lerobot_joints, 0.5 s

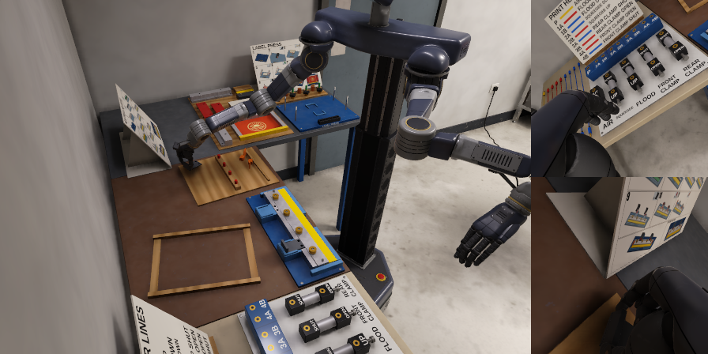R joints 58 45 -61 53 2 -75 85, 485 -565 48, 0 0 -100, 0 -100 0, 23, tips 15 20 124, 15 73 125, 6 44 65, -10 41 58, -21 40 52. L joints 26 87 90 72 -54 -107 -115, 401 559 274, 0 0 -100, -92 38 0, 96, tips 15 12 123, 21 -106 124, 4 -106 125, -13 -107 122, -28 -104 102. Torso joints 734. Base. Camera 1257 632 1014, -58 -55 -60, -68 73 -1
{"right_j1.pos": 58.2, "right_j2.pos": 45.3, "right_j3.pos": -60.7, "right_j4.pos": 52.7, "right_j5.pos": 1.7, "right_j6.pos": -75.0, "right_j7.pos": 84.5, "right_grip.pos": 24, "right_thumb_x.pos": 14.9, "right_thumb_y.pos": 19.9, "right_thumb_z.pos": 124.2, "right_index_x.pos": 15.0, "right_index_y.pos": 72.6, "right_index_z.pos": 125.0, "right_middle_x.pos": 6.4, "right_middle_y.pos": 43.7, "right_middle_z.pos": 64.7, "right_ring_x.pos": -9.5, "right_ring_y.pos": 40.6, "right_ring_z.pos": 57.9, "right_little_x.pos": -21.1, "right_little_y.pos": 40.0, "right_little_z.pos": 52.3, "left_j1.pos": 25.8, "left_j2.pos": 86.7, "left_j3.pos": 90.1, "left_j4.pos": 71.7, "left_j5.pos": -54.1, "left_j6.pos": -106.7, "left_j7.pos": -115.5, "left_grip.pos": 100, "left_thumb_x.pos": 15.1, "left_thumb_y.pos": 12.0, "left_thumb_z.pos": 123.1, "left_index_x.pos": 21.1, "left_index_y.pos": -105.7, "left_index_z.pos": 124.2, "left_middle_x.pos": 4.0, "left_middle_y.pos": -106.2, "left_middle_z.pos": 125.3, "left_ring_x.pos": -12.5, "left_ring_y.pos": -106.9, "left_ring_z.pos": 121.5, "left_little_x.pos": -28.1, "left_little_y.pos": -104.4, "left_little_z.pos": 102.2, "t1.pos": 733.9, "forward.pos": 0.0, "left.pos": 0.0, "turn_left.pos": 0.0}

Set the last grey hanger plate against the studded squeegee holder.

{"right_j1.pos": 47.7, "right_j2.pos": 45.6, "right_j3.pos": -60.4, "right_j4.pos": 60.7, "right_j5.pos": 1.9, "right_j6.pos": -92.5, "right_j7.pos": 97.1, "right_grip.pos": 9, "right_thumb_x.pos": 17.1, "right_thumb_y.pos": 48.5, "right_thumb_z.pos": 116.2, "right_index_x.pos": 18.9, "right_index_y.pos": 44.6, "right_index_z.pos": 116.0, "right_middle_x.pos": 6.4, "right_middle_y.pos": 44.7, "right_middle_z.pos": 62.7, "right_ring_x.pos": -10.5, "right_ring_y.pos": 41.6, "right_ring_z.pos": 56.9, "right_little_x.pos": -21.2, "right_little_y.pos": 41.0, "right_little_z.pos": 51.3, "left_j1.pos": 25.8, "left_j2.pos": 86.6, "left_j3.pos": 90.2, "left_j4.pos": 71.7, "left_j5.pos": -54.0, "left_j6.pos": -106.6, "left_j7.pos": -115.5, "left_grip.pos": 100, "left_thumb_x.pos": 15.1, "left_thumb_y.pos": 12.0, "left_thumb_z.pos": 123.1, "left_index_x.pos": 21.1, "left_index_y.pos": -105.6, "left_index_z.pos": 124.2, "left_middle_x.pos": 4.0, "left_middle_y.pos": -106.2, "left_middle_z.pos": 125.3, "left_ring_x.pos": -12.5, "left_ring_y.pos": -106.9, "left_ring_z.pos": 121.5, "left_little_x.pos": -28.1, "left_little_y.pos": -104.4, "left_little_z.pos": 102.2, "t1.pos": 734.9, "forward.pos": 0.0, "left.pos": 0.0, "turn_left.pos": 0.0}
